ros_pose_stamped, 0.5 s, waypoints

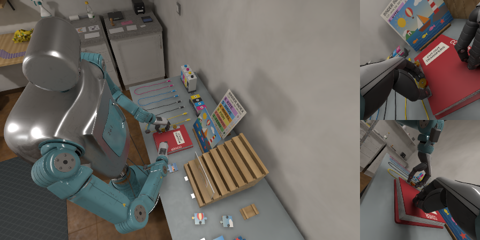R 322 55 36, 12 50 -86, 19 84 51, 0, tips 15 48 122, 24 52 126, 7 52 126. L 315 183 44, 1 0 -100, -94 -33 -1, 32, tips 16 -23 124, 24 -70 126, 6 -70 125. Base. Camera 362 -462 1020, 6 59 -80, 100 -8 1
right_pose: {position: {x: 0.3218, y: 0.0545, z: 0.0365}, orientation: {x: 0.110, y: 0.958, z: 0.264, w: 0.031}}
right_gripper: {position: 0.0000}
right_thumb: {thumb_x: 0.0153, thumb_y: 0.0480, thumb_z: 0.1216}
right_index: {index_x: 0.0242, index_y: 0.0518, index_z: 0.1262}
right_middle: {middle_x: 0.0067, middle_y: 0.0519, middle_z: 0.1258}
left_pose: {position: {x: 0.3146, y: 0.1833, z: 0.0438}, orientation: {x: -0.815, y: 0.580, z: -0.002, w: 0.004}}
left_gripper: {position: 0.0322}
left_thumb: {thumb_x: 0.0155, thumb_y: -0.0229, thumb_z: 0.1239}
left_index: {index_x: 0.0237, index_y: -0.0703, index_z: 0.1256}
left_middle: {middle_x: 0.0064, middle_y: -0.0699, middle_z: 0.1253}
base: {forward: 0.0000, left: 0.0000, turn_left: 0.000}

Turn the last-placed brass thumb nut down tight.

right_pose: {position: {x: 0.3219, y: 0.0531, z: 0.0290}, orientation: {x: 0.109, y: 0.960, z: 0.257, w: 0.029}}
right_thumb: {thumb_x: 0.0162, thumb_y: 0.0467, thumb_z: 0.1217}
right_index: {index_x: 0.0234, index_y: 0.0476, index_z: 0.1243}
right_middle: {middle_x: 0.0060, middle_y: 0.0474, middle_z: 0.1237}
left_pose: {position: {x: 0.3118, y: 0.1840, z: 0.0430}, orientation: {x: -0.813, y: 0.582, z: 0.000, w: 0.002}}
left_gripper: {position: 0.0056}
left_thumb: {thumb_x: 0.0156, thumb_y: -0.0358, thumb_z: 0.1229}
left_index: {index_x: 0.0229, index_y: -0.0579, index_z: 0.1245}
left_middle: {middle_x: 0.0065, middle_y: -0.0586, middle_z: 0.1240}
base: {forward: 0.0000, left: -0.0001, turn_left: 0.000}
